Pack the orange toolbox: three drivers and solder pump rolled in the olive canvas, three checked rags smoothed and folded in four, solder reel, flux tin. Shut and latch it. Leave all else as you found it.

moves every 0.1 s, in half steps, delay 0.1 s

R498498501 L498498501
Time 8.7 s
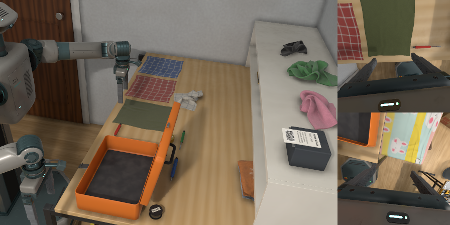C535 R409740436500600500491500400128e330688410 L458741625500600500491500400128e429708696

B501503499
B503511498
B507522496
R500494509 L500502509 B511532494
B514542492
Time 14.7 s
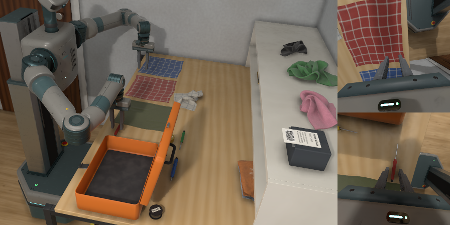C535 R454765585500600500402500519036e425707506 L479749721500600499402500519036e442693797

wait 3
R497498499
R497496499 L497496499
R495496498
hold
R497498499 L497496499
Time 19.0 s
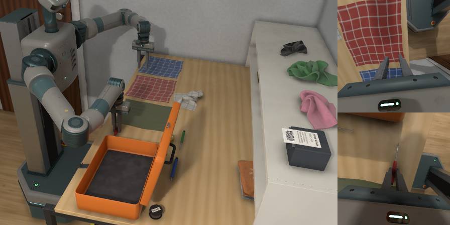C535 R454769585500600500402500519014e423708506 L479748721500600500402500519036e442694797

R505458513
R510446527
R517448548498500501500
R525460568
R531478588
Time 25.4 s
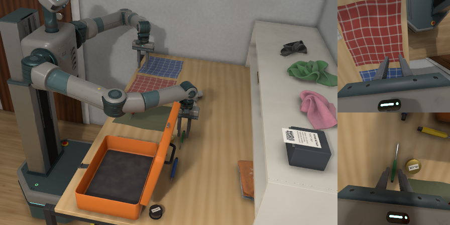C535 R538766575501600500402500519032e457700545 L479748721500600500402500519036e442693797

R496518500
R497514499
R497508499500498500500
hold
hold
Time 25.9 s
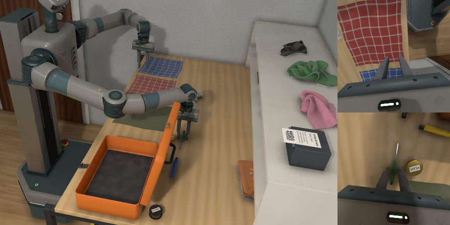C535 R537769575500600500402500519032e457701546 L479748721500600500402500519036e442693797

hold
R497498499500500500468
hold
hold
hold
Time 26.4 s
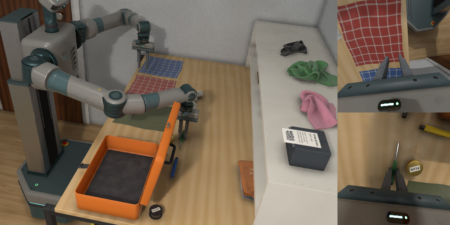C535 R537769575500600499402500519014e457701546 L479748721500600500402500519036e442693797

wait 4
R497488499
R496474500
R493452504502502499500
R486436512
R472436524
R459448538
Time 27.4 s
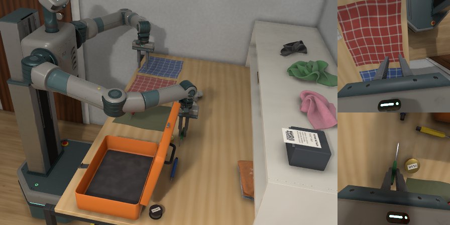C535 R536761577500600500402500519014e457697544 L479748721500600500402500519036e442693797

R440470553
R429484566
R420496570
R417500574
R415502575
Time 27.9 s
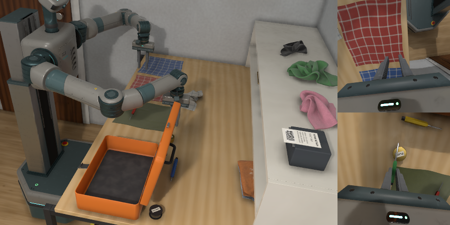C535 R521756591501600500402501519014e454697538 L479748721500600499402500519036e442693797

R415502575
R415504575
R415504575
R416502577
R417502574
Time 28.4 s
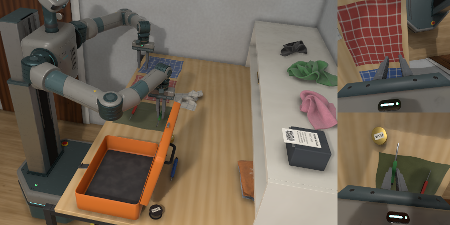C535 R505757606501600500402501520014e454700539 L479748721500600499402500519036e442694797

R418502576
R417504574
R419504573
R424508566
R438516554
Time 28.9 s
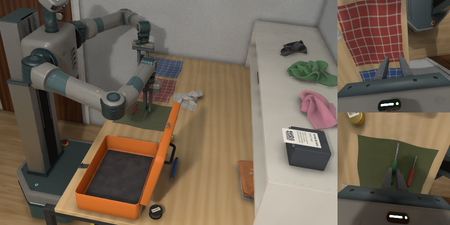C535 R488758622501600500402501520014e456702545 L479748721500600499402500519036e442694797

R455526538
R472534524
R483538514
R489534506
R495528503
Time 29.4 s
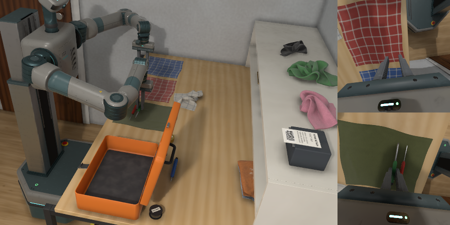C535 R480765630500600500402500520014e457707548 L479748721500600500402500519036e443694797

R497518499
R499512498
hold
hold
hold
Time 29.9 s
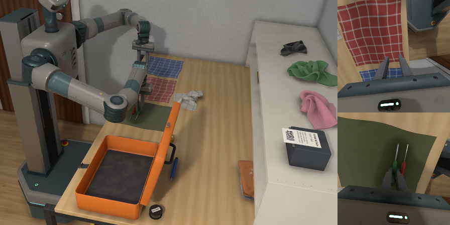C535 R480769630500600500402500519014e457709548 L479748721500600499402500519036e443694797

R497498499500500500514
R497498499500500500506
hold
hold
hold
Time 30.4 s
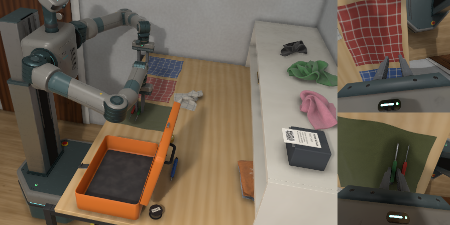C535 R480769630500600500402500519020e457709548 L479748721500600500402500519036e442694797

hold
hold
hold
hold
R499492498
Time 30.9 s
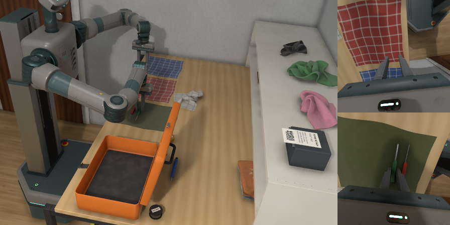C535 R480769630500600500402500519020e457709548 L479748721500600500402500519036e443694797

R498484496
R498468496
R498456492500498500500
R499450482500492500500
R504452469500484500500
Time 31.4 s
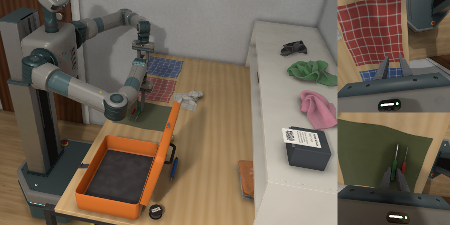C535 R480762629500600500402500518020e457705547 L479748721500600499402500519036e443694797

R507460451499476498500
R511470435497468499500
R512478425497462499500
R512480421497460499500
R514482420497458499500
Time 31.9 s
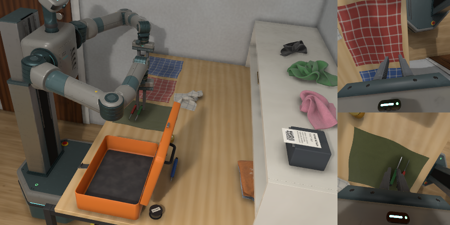C535 R482756616501600499400501494020e453700537 L479748721500600499402500519036e442694797

R513482418497458499500
R515484417496458500500
R515482417496460500500
R514482420497460499500
R514482420497458499500
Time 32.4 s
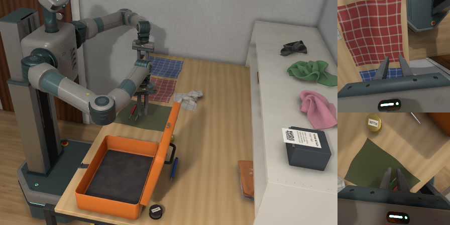C535 R486752598502600497407501464020e445697525 L479748721500600499402500519036e442694797

R514486420497458499500
R514490420496458500500
R516494421495458498500
R518498424495458498500
R519500426493460499500
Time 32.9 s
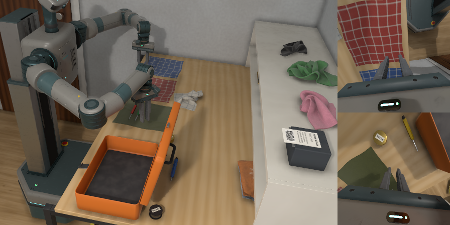C535 R490750581503600495423500436020e438695516 L479748721500600499402500519036e442694797

R519502426494460501500
R519504426494458501500
R519504426496458500500
R518504427495458498500
R519504426493460499500
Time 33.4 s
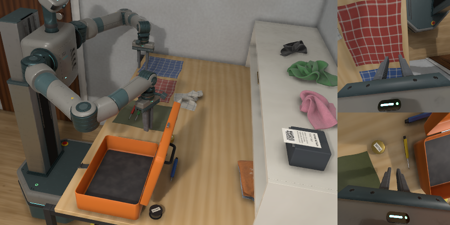C535 R494752565505600493447497415020e431694510 L479748721500600499402500519036e442694797

R518504429493460499500
R519506433494464501500
R515514444496470500500
R512524455497478499500
R508534468497486499500
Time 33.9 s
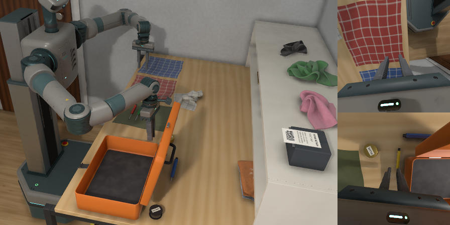C535 R499755551507599491471493405020e427694506 L479748721500600500402500519036e442694797

R505540479
R504542486
R502538487
R502530492
R499520494
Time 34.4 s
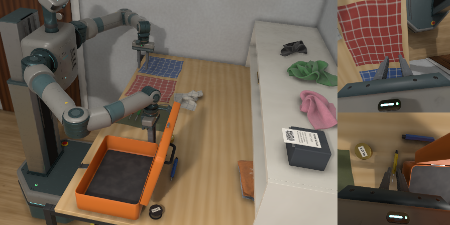C535 R500763548507599490473492404020e426698506 L479748721500600500402500519036e442694797

R498510496
hold
hold
hold
R498500501500500500507
R500504500
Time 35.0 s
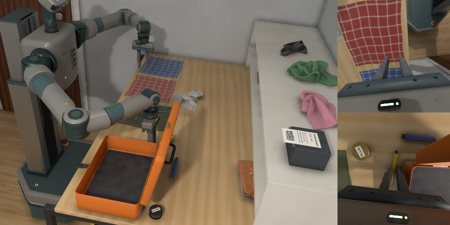C535 R500764548507599490473492404027e425699506 L479748721500600500402500519036e442694797

R500510500
R500514500
R500516500
R500516500
R500514500
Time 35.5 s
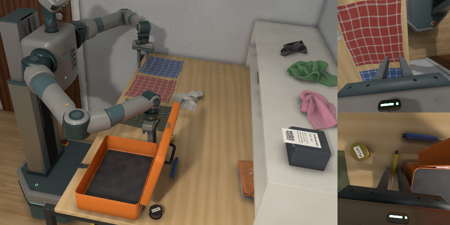C535 R500768548507599490473492404027e426701506 L479748721500600500402500519036e442694797

R498510501
hold
hold
hold
R499498498500500500473
hold
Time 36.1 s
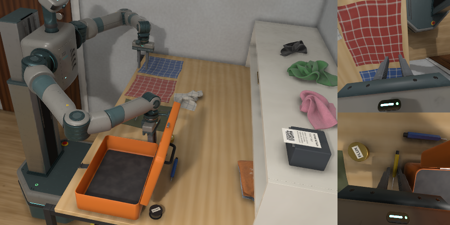C535 R500769548507599490473492404022e426701506 L479748721500600500402500519036e442694797

hold
hold
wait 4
R496492502
R496484505
R495468507
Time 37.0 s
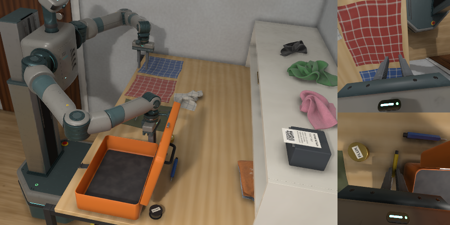C535 R500768548507599490473492404014e426701506 L479748721500600500402500519036e442694797

R493456513
R493446520500502500500
R488444529500506500500
R484452543502516499500
R478464557502524499500
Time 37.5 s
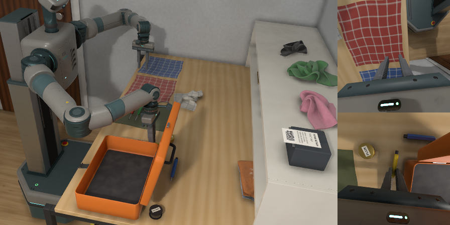C535 R498757554507599490467493406014e427697507 L479748721500600500402500519036e442694797

R473476572502532499500
R470484580502536499500
R469488587504540498500e535498531
R468490588504542498500e536496533
R466490589504542498500e538500536
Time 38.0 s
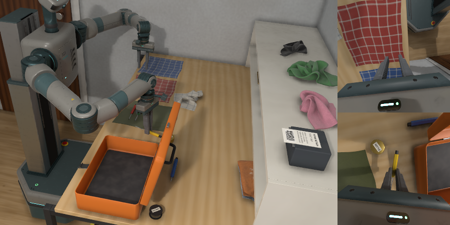C535 R492754572505599489442495419014e434695513 L479748721500600500402500519036e442693797

R466490589504542498500e540500540
R469490587504542498500e541482542
R470492584502542499500e542472545
R472496579502542499500
R474500573502542499500
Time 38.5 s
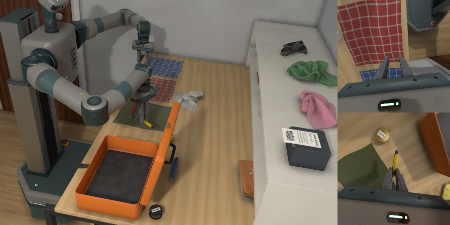C535 R486753591504599489419496441014e443692522 L479749721500600500402500519036e442694797

R479504566504542498500
R479506563504540498500
R479508561504540498500
R479506561502540499500
R479506563502542499500e530494547
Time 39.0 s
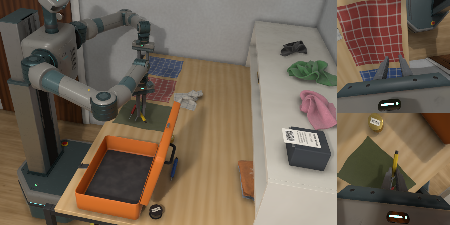C535 R482754605501599490405498469014e450694531 L479748721500600500402500519036e443694797

R479506563502542499500e529476546
R480506561504542498500e526476545
R480508561503542496500e526496548
R479506561504542498500e526506552
R480506561502540499500
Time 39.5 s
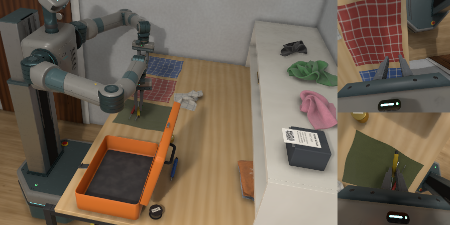C535 R478756619500600491400500500014e456691542 L479748721500600500402500519036e442693797

R482510555502536499500
R484516547502530499500
R487522534501522497500
R491528521
R493530513502506499500
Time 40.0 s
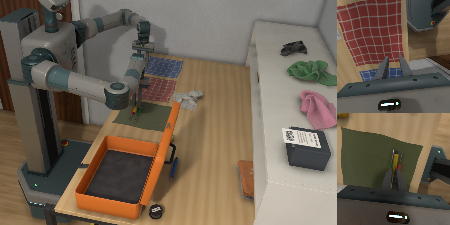C535 R475761627499600491402500518014e459694549 L479749721500600500402500519036e442693797

R495528507
R497522504
R498514501500500500500
hold
R497502499
